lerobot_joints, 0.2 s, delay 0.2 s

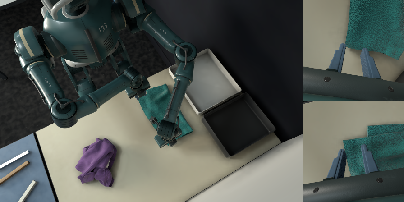R joints 90 -2 -105 103 -95 70 -75, 300 109 808, 0 11 -99, -2 99 11, 31. L joints 87 17 -100 65 88 -83 -128, 564 119 809, 1 10 -99, -6 99 10, 31. Torso joints 318. Base. Camera 747 -44 1807, -36 17 -92, 47 88 -2
{"right_j1.pos": 90.3, "right_j2.pos": -2.1, "right_j3.pos": -104.5, "right_j4.pos": 103.4, "right_j5.pos": -95.2, "right_j6.pos": 70.0, "right_j7.pos": -74.6, "right_grip.pos": 28, "left_j1.pos": 86.9, "left_j2.pos": 17.5, "left_j3.pos": -100.1, "left_j4.pos": 65.4, "left_j5.pos": 87.6, "left_j6.pos": -83.0, "left_j7.pos": -127.7, "left_grip.pos": 28, "t1.pos": 318.1, "forward.pos": 0.0, "left.pos": 0.0, "turn_left.pos": 0.0}

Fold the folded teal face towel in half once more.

{"right_j1.pos": 87.4, "right_j2.pos": -2.0, "right_j3.pos": -107.6, "right_j4.pos": 102.4, "right_j5.pos": -98.4, "right_j6.pos": 67.9, "right_j7.pos": -70.5, "right_grip.pos": 28, "left_j1.pos": 85.0, "left_j2.pos": 16.7, "left_j3.pos": -102.5, "left_j4.pos": 63.6, "left_j5.pos": 87.4, "left_j6.pos": -79.6, "left_j7.pos": -128.3, "left_grip.pos": 28, "t1.pos": 318.2, "forward.pos": -0.1, "left.pos": 0.0, "turn_left.pos": 0.0}
